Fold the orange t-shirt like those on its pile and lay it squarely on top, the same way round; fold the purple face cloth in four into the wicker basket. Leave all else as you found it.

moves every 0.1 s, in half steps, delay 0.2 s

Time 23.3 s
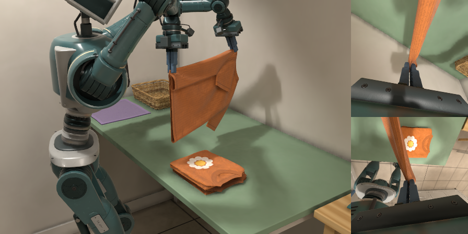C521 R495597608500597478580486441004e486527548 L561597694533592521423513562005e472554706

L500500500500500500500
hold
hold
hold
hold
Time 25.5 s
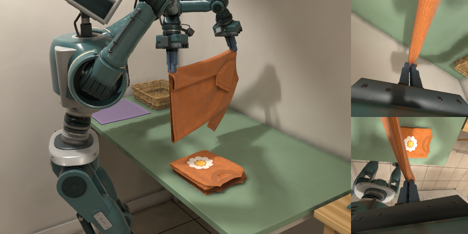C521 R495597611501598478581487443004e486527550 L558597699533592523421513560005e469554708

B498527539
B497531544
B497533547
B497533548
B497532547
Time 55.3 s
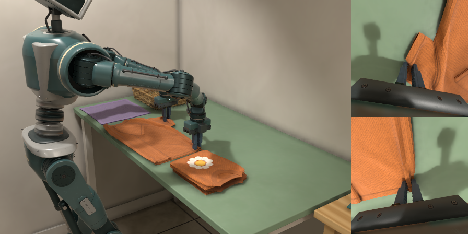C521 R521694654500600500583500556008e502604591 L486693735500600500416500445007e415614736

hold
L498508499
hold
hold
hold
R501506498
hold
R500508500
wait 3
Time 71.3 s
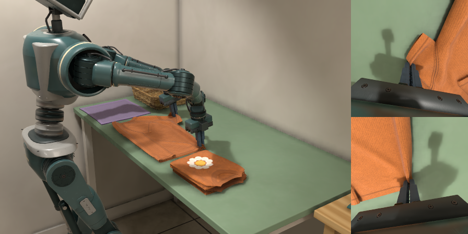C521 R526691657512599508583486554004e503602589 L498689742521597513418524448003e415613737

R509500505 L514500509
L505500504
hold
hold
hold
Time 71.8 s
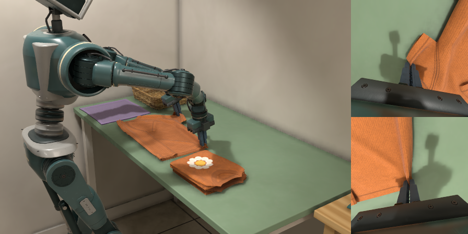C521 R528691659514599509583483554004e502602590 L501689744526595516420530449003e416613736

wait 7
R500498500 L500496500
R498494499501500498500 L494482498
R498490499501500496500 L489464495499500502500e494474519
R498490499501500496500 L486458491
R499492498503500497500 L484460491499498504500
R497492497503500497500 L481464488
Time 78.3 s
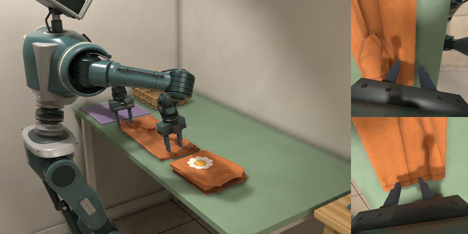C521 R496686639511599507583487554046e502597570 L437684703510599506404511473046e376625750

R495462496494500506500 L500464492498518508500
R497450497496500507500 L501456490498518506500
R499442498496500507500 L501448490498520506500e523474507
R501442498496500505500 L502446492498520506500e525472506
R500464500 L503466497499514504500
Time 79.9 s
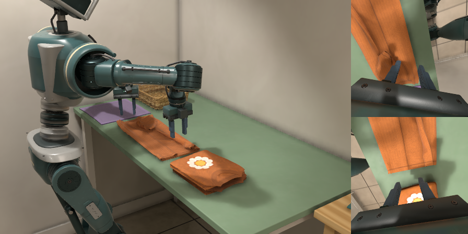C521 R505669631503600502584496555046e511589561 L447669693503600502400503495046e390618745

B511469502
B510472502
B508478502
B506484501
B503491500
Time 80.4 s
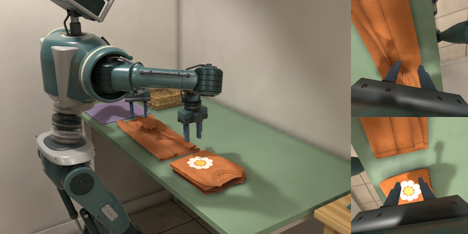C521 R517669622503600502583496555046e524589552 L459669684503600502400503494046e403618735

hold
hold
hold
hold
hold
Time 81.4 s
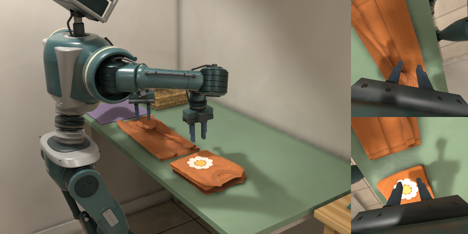C521 R521670624502600501591498540037e527590554 L463669677503600502400503508037e411620731

R511500524499532502500 L517502464500524500500
R509502524499532502500 L518502462502524501500
R508502521499532502500 L516502461502524501500
R506502521499530502500 L516502463500524500500
R504502520499530502500 L517502465500522500500
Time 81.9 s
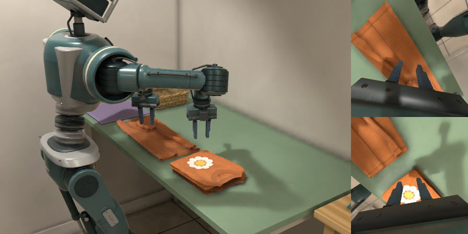C521 R524670631500600500600500508037e528591560 L468670665503600502406502533037e422622725

R502502520498530501500 L519504466500522500500
R502502520498530499500e501498523 L517504465500522500500e536494478
R499504518500530500500e500500519 L516504467500522500500
R495504515500530500500e500498519 L518504468500520500500
R493504517499530502500e500502515 L518506468500520500500
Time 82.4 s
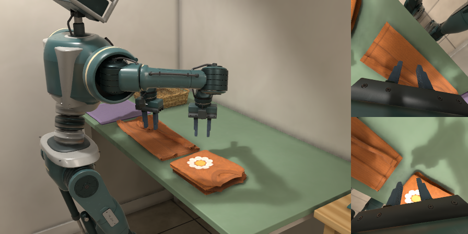C521 R525671637499600499598501479037e528592566 L473671656503600502414502552037e431622719

R493504517499530502500 L518504468502520501500
R491508514498530499500 L518506470502518501500
R490512514498530499500 L517510472500518500500
R491512516500530500500 L517510472500518500500
R490514518500528500500 L517512472500518500500
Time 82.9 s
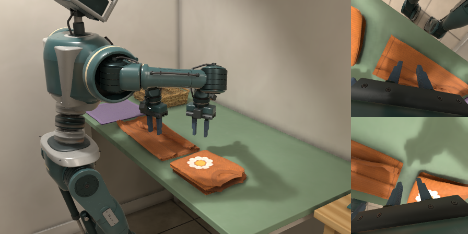C521 R523672640498600498589501454037e528593571 L477673648503600502424501565037e439622712

R490518518498528499500 L517516472500518500500
R488520517498528499500 L517518472500518500500
R488520517500528500500 L517520472500518500500
R488522517500528500500 L516522474500516500500
R488524517500528500500 L516524474500516500500
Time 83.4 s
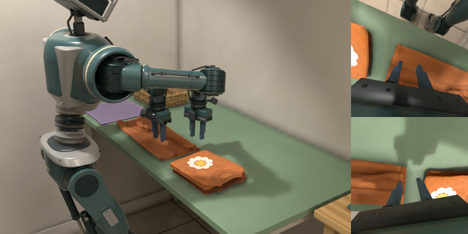C521 R519678646497600498571501430037e527597576 L482678639503600502438500578037e444623705

R488524519500528500500 L516524476500516500500
R488524519498528499500 L516524476500514500500
R488522517498524499500 L513522477500512500500
R493514510500514500500 L509514486501508498500
hold
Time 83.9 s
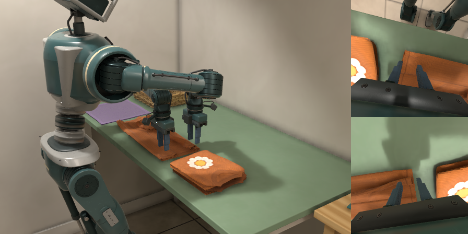C521 R516684651497600498552500415037e526601582 L486684633503600502448500586037e448625697

hold
R502500501500500500500
hold
hold
R499504502 L499506502
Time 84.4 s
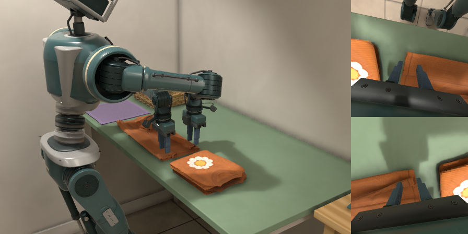C521 R516685651497600498551500414037e526602583 L487684633503600502449500586037e448625697

R499510504 L498512506
R498514506 L498514506
R498514506 L496514505499500502500
R496514505 L496514505
R498514506 L498514506
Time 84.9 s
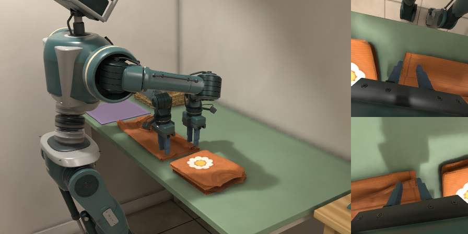C521 R516687652497600498551500414037e525604584 L486687634503600502449500586037e447626697

R498512506 L498514506
R499510504 L498512506
R499508502 L499508504
hold
hold
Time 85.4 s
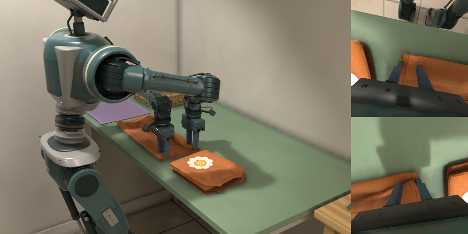C521 R516690653497600498551500414037e524605586 L486691635503600502449500586037e446628698

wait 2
R500504500 L500502500
R500506500 L500506500
R500508500 L500508500
R500506500 L500506500
R500506500 L500506500
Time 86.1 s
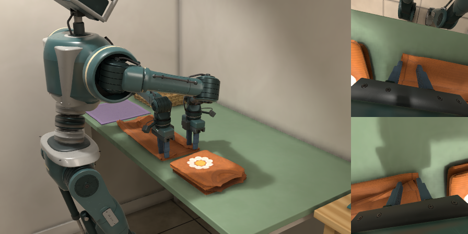C521 R516691653497600498551500414037e524606586 L486692635502600502449500586037e445628698

R500508500 L500506500
R498508499 L501506498
R498506499 L500506500
R500506500 L500506500
R500506500
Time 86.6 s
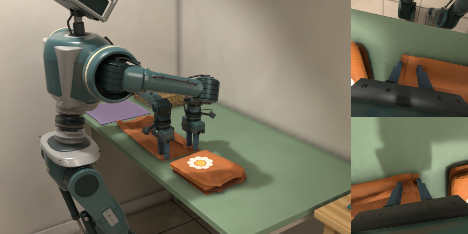C521 R516693653497600498551500414037e524607586 L486693635503600502449500586037e445629698

hold
hold
R501506498 L500506500
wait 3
R498506499498502499490 L500506500500500500490
R498506499498502499490 L500506500500500500490
R501506498500500500490 L500506500500500500490
R503508497500500500490 L499506502502500501490
R501506496498500499490 L499506502502500501490
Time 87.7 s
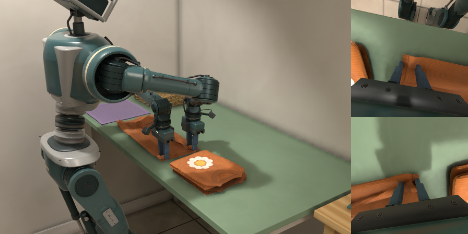C521 R515693654497600499551500414026e524607586 L486693635503600501449500586026e445629698

R501506496498500499491 L499506502499500502491
R501508496498500499492 L499506502499500502491
R501508496498500499495 L499506502500500500495
hold
R501506496
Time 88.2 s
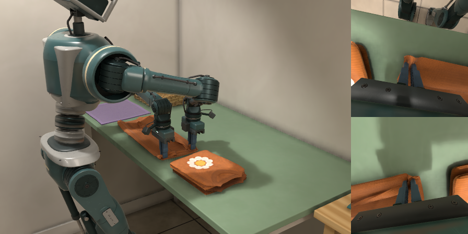C521 R515693653497600499551500414005e524607586 L486693635503600501449500586006e445629698

hold
hold
R501508496498500501490
hold
hold
hold
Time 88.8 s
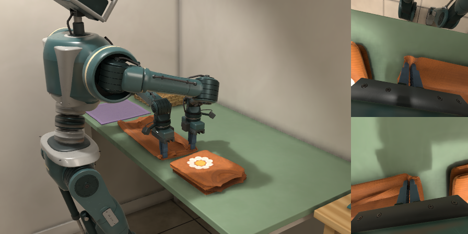C521 R515693653497600498551500414005e523607587 L486693635503600501449500586006e445629698

R501506496
hold
hold
R502508499
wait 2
R501496498502500501500 L499494504503500503500
R500484500 L498482506
R499476504502500501500 L498474508503500503500
R496470507502500501500 L495470509
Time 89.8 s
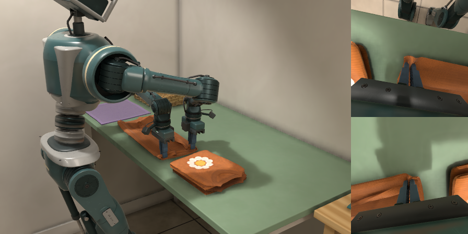C521 R515692653496600499551501414005e524606586 L485692635502600503449499586006e446628698

R495470509502500501500 L495468509504500501500
R495468509502500501500 L495468511504500501500
R495466511504500501500 L494468513503500503500
R491464514 L491464514503500503500
R488462517501500502500 L490462518
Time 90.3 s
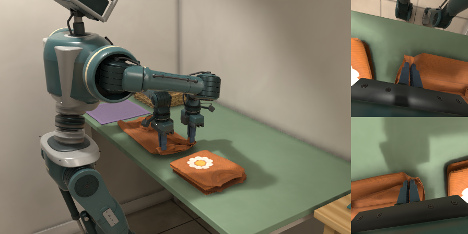C521 R514683656496600502551503414005e525602585 L484682638500600505449496586006e447624700

R488462519501500502500 L487462521504498501500
R487462523 L487460523
R486460525502500501500 L487460523501500502500
R486462525 L487462523
R486464525502500501500 L486464525501500502500
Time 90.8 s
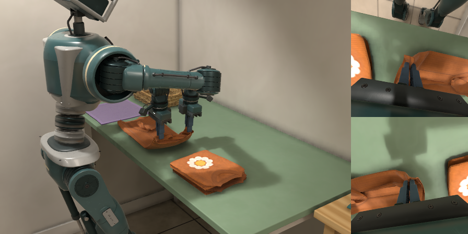C521 R511672662494600503551506414005e525598588 L481671644499600508449493585006e446620706

R486464525 L484466526
R484468524 L484468526e491476529
R484468526 L485468527500500500500e493464531
R483470528498500499500 L485470527e490456533
R482470530 L482470530498500499500e481464534
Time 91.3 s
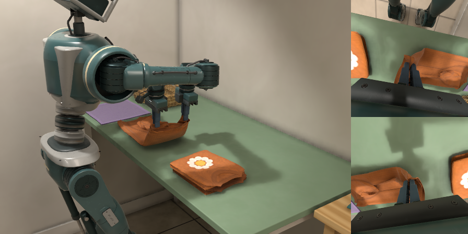C521 R506662669494600504551507414005e523594594 L476662651499600508449493586006e443613713

R482472530498500499500 L482472530
R482474532497500497500 L482472530498500499500
R482476530497500497500 L483474528497500497500
R488486519 L488486519
hold
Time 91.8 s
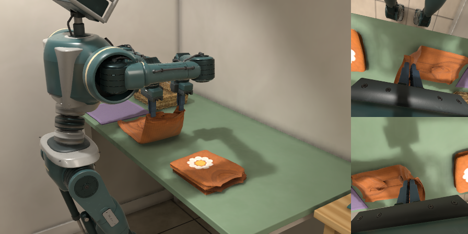C521 R502655676495600502551504414005e519591604 L472655658500600506449495586006e436607722

R502500499
R502500499
hold
hold
hold
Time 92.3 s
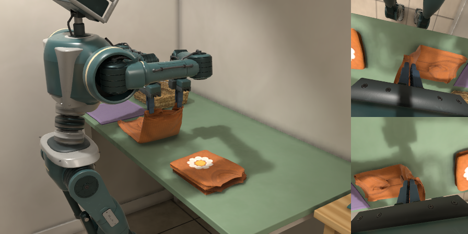C521 R501654678496600501551503414005e519590604 L471654660501600505449496586006e436607723

hold
B500503500
B500508500
L499500502 B500514500
B501519500
B501523500
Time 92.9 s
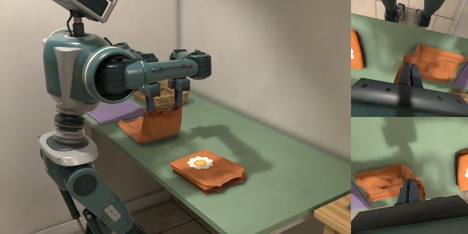C521 R499654681496600501551503414005e517590607 L469654663500600505449496586006e434607725

B501527500
B501531500
B501533500
B501534500
B501536500
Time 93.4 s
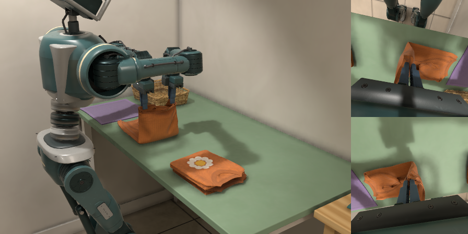C521 R492654694496600501551503414005e509590620 L462654676501600505449496586006e426607739

B501536500
B501535500
B500532500
B500530500
B501527500
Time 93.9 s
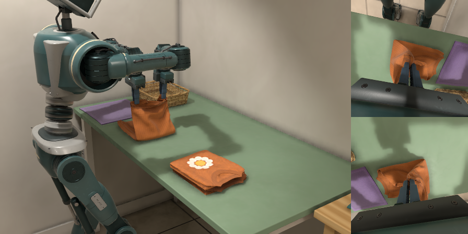C521 R481654711496600501551503414005e499590637 L451654694501600505449496586006e416607755

B501523500
B501518500
B500512500
B500507500
hold
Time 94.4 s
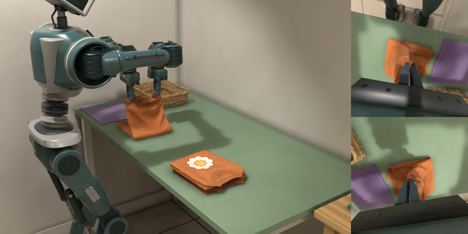C521 R475654720496600501551503414005e493590647 L445654703501600505449496586006e410607765

hold
hold
hold
hold
hold
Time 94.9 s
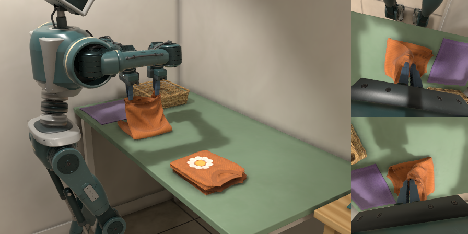C521 R475654720496600501551503414005e493590647 L445654703501600505449496586006e409607765

R496512507498500499500 L496512505498500499500
R491524514495500496500 L492526512495500496500
R488530517493500496500 L491530516493500496500
R490528518495500496500 L491528516493500496500
R491528516495500496500 L490530514495500496500
R491528516495500496500 L491530514495500496500
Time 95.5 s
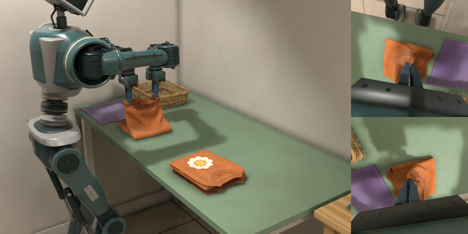C521 R473659723498600497551499414005e489593653 L444659705503600501448500586006e403610769

R491528516495500496500 L491530514495500496500
R491530516495500496500 L491530514493500496500
R491530514495500496500 L491530514493500496500
R491532514493500496500 L491532516493500496500
R491532516493500496500 L491534516493502496500
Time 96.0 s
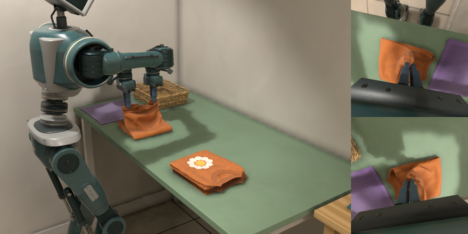C521 R471667728501600492551493414004e483597661 L441667709507600496449507586006e393614773

R491532516494500494500 L491532516494500494500
R493532517494498494500 L491532514494500494500
R493532515493498496500 L491532514493500496500
R493530515493500496500 L493530515493500496500
R492528512495500496500 L494526513493500496500
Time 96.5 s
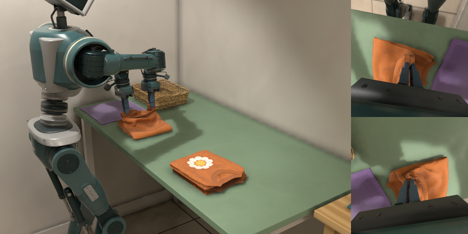C521 R469677732505599485551484416004e473603669 L439677714512599489450516585006e382618776

R494524513495500496500 L493524510495500496500
R494520513495500494500 L493522508495500496500
R490516518497498495500e456542514 L493520508495500496500
R495516511497500497500e456560505 L493520508495500496500
R501514498e477542501 L495518509495500496500
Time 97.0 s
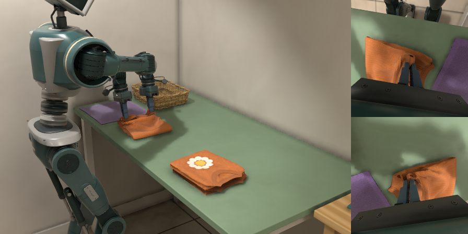C521 R467683736509598481551479417004e462610675 L437683716515598484450522584005e375619777

R504508495499502498500 L496514507495500496500
R501502498499500498500 L499508504
hold
hold
hold
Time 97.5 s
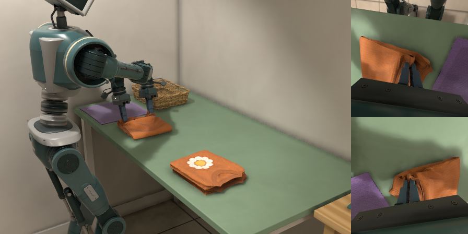C521 R467685736510597478550476417004e459615675 L436687718517597480451526583005e371620777

hold
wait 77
R499502504503500503500 L498500501503500503500
R497502510506500506500 L498500501506500506500
R495502509508500507500 L499502502508500507500
R495502509509500505500 L499502502511500505500
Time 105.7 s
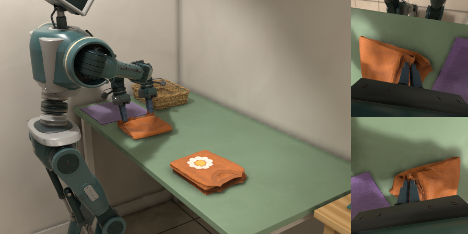C521 R466685737509598480550478416004e459615674 L436687718516597482450524584005e372620777

R495504509509502505500 L499500502511500505500
R495504511507502504500 L499500502508500507500e524496497
R495502511506500506500 L499502502508500507500
R495502511508500507500 L499502504508500507500
R495502509509500505500 L498502501508500507500
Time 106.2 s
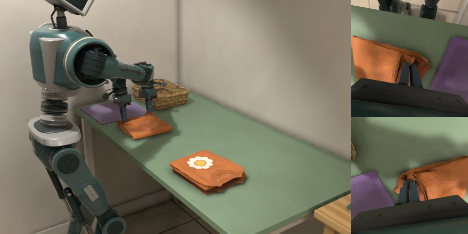C521 R465686740503599488551488415004e461616673 L436687719509599492449512585005e378620776

R496502507509500505500 L498500501509500505500
R496502505
L500500500502500501500
hold
hold
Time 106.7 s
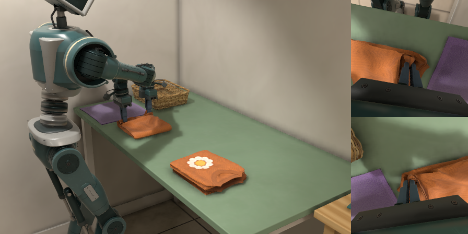C521 R464687741500600494551495414004e463617671 L435687719506600497449505586005e382620775

hold
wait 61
R499500502503500503518 L499500504503500503516
R498500506505500504500 L496500505505500504500
R496500507505500504500 L496500505505500504500
R493500508507500504500 L495500509507500504500
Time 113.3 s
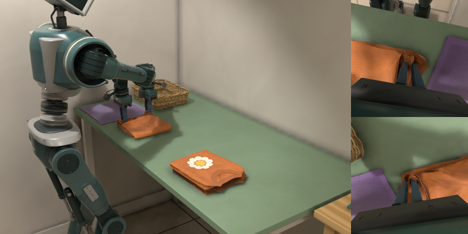C521 R464687742498600496551497414023e464617671 L435687720504600500449502586021e382620775

R493500510509500505500 L492500512509500505500
R491500514509500505500 L491500514509500505500
R490500518508500507500 L488500517508500507500
R487500521510500507500 L487500521510500507500
R487498521510500507500 L487500521510500507500
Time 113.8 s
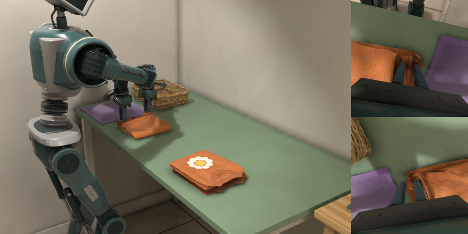C521 R461687746493600504551507414022e465618670 L432687724499600508449493586021e384619774

R488498519511500505500 L488500519511500505500
R491500516509500505500 L490498518509500505500
R493498510505500504500 L491496514505500504500
R496488505 L495488509
R498478501 L496478505
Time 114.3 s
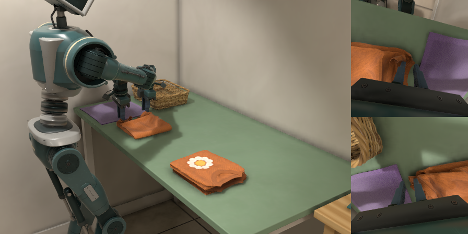C521 R459686750488599511551516415022e464619670 L430687728494599515449484585021e384618775

R501464498 L497464503
R502456499 L497454503e501474509
R502458501 L499456504
R500466500 L499464502
R501474496 L503474497
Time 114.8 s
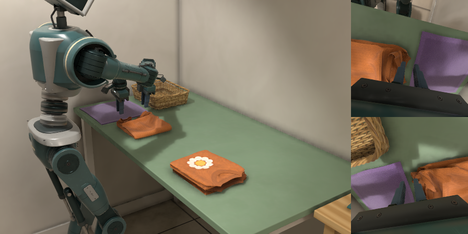C521 R459677750488599511551516415022e467616669 L429677729494599515450484585021e383613777

R505484489 L507484492
R512488483498500499500 L509488484498500499500
R516490476496500499500 L513490477
R521490467497500497500 L520490469497500497500
R526492458497500497500 L525492460495498496500
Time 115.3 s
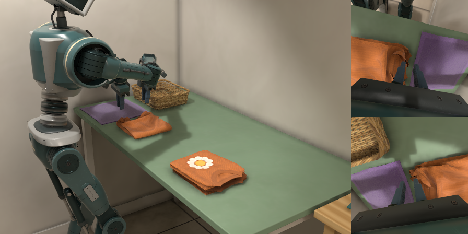C521 R461672746489599510551514415022e472614666 L431672726495599514449485585021e386612776

R529494452495498496500 L527494454495498496500
R531494447494498498500 L532494451495500496500
R535494440494498498500 L536494444495500496500
R541496435493500496500 L538496436495498496500e554510466
R542498431491500495500 L539496433493498496500e555506463
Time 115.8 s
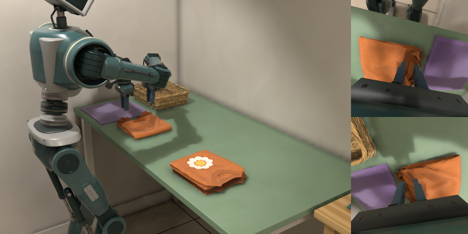C521 R469670733492599506552510415022e483615655 L439670713498600509448491585021e398615770

R538498436493498496500 L538498436493500496500
R525500460 L525500460
R509500486 L509500486
hold
hold
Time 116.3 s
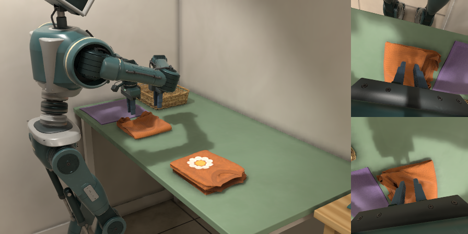C521 R477670720495600502553504415022e489614645 L447670700500600505448495585021e408617762

hold
hold
R509504486498500499524 L509504486499498498525
R518506470497500497500 L520506470497498497500
R522510463 L521508465
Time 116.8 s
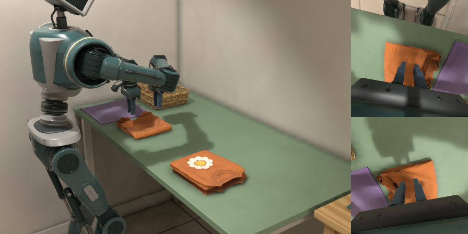C521 R477670719495600501553503415022e490614644 L447670699501600505447497585026e409618761

R521510467498498499500 L520510469498498499500
R518512470498498499500 L517512472497498497500
R515514473496498499500 L516514474
R513516477 L514514475
R512516481 L513516479498500499500
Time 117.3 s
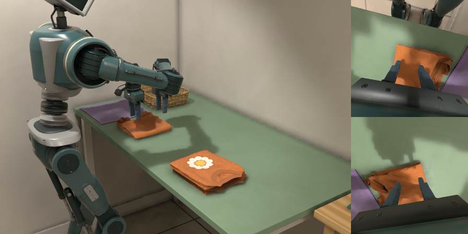C521 R482673709497600498554500416046e493615636 L453673690503600502446499584046e414621755

R509516484 L509518484
R506518487 L507518490
R505520491 L505518491
R502522492 L504520493
R502524494 L504524495
